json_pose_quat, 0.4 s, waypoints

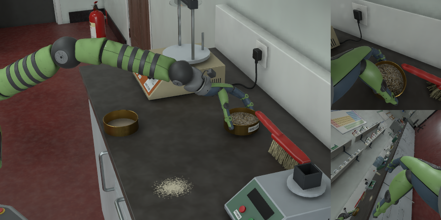R 680 1 266, -12 98 -14, 99 12 1, 118, tips 15 -28 141, 23 110 144, 6 110 144. L 459 1057 37, 53 39 -75, 59 -81 0, 108, tips 13 23 142, 23 -100 144, 6 -100 144. Camera 1683 457 801, -85 24 -48, 29 96 -3
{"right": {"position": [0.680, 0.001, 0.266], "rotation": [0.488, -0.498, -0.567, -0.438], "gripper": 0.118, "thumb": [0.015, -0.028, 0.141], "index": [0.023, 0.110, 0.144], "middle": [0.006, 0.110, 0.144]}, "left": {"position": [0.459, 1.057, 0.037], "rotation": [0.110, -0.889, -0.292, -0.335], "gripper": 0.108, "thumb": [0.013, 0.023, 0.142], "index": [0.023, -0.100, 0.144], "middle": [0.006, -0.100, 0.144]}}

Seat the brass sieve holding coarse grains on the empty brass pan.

{"right": {"position": [0.680, 0.001, 0.265], "rotation": [0.488, -0.498, -0.567, -0.439]}, "left": {"position": [0.427, 0.974, 0.051], "rotation": [0.110, -0.890, -0.295, -0.331], "gripper": 0.093, "thumb": [0.017, -0.016, 0.149], "index": [0.021, -0.071, 0.142], "middle": [0.006, -0.083, 0.142]}}
